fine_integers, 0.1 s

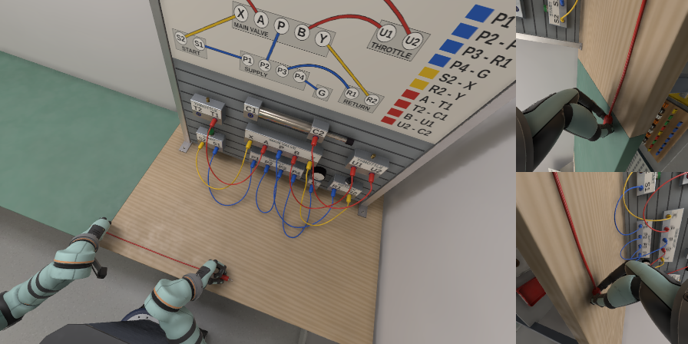R 419 -197 12, 2 -57 -82, 100 0 2, 1, tips 12 31 106, 12 54 107, 6 36 62. L 415 221 12, 2 58 -82, -100 2 -1, 2, tips 12 -29 104, 13 -51 106, 5 -36 61. Base. Camera 349 -247 809, 50 8 -86, 33 -94 11
41950,-19657,1195,18675,18656,-5721,117,1168,3127,10560,1239,5376,10694,559,3632,6204,41489,22094,1186,-18494,18784,5717,162,1250,-2947,10438,1324,-5097,10573,546,-3642,6106,0,0,0

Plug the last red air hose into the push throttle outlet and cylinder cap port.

43095,-19372,2324,17977,19536,-5493,0,1368,4527,9960,1539,3676,10094,559,3632,5904,42814,21433,2429,-17632,19499,5704,0,1350,-4347,9938,1582,-3672,10006,546,-3642,5806,-13,8,-1
